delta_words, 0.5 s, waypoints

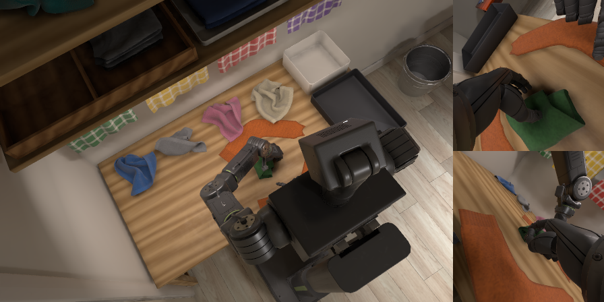R 118 1437 389, -31 93 21, -77 -37 52, 0, tips 27 65 79, 25 93 102, 4 34 53, -8 32 49, -18 31 46. L 51 1453 519, -21 98 -7, -91 -22 -35, 47, tips 12 -8 104, 18 -67 106, 3 -68 106, -11 -68 102, -23 -69 92. Base. Camera 2288, -9 93 36, 100 10 0

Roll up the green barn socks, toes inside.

R right 0t500500500i499499500m500500500r500499500l500500500 L left 7 up 26 near 3 tipaway 1 ccw 6 tipright 2t500498500i500499500m500499500r500499500l500499500 B500500500
